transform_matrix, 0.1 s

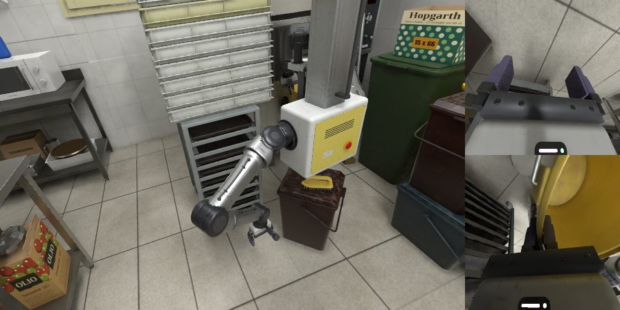R 474 -249 848, -15 -20 -97, -57 -78 25, 8. L 6 325 383, 0 0 -100, 0 100 0, 94. Base. Camera -624 714 1371, 76 -35 -55, -48 -87 -10
right matrix: 0.805 -0.574 -0.147 0.474 -0.593 -0.780 -0.201 -0.249 0.001 0.249 -0.968 0.848; gripper: 0.008
left matrix: -1.000 0.000 0.001 0.006 0.000 1.000 -0.001 0.325 -0.001 -0.001 -1.000 0.383; gripper: 0.094
base: 0.000 0.000 0.000

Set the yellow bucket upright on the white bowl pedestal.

right matrix: 0.805 -0.573 -0.156 0.473 -0.594 -0.775 -0.216 -0.250 0.002 0.266 -0.964 0.848; gripper: 0.000
left matrix: -1.000 0.000 0.000 0.004 0.000 1.000 0.000 0.324 0.000 0.000 -1.000 0.383
base: -0.010 -0.060 0.118
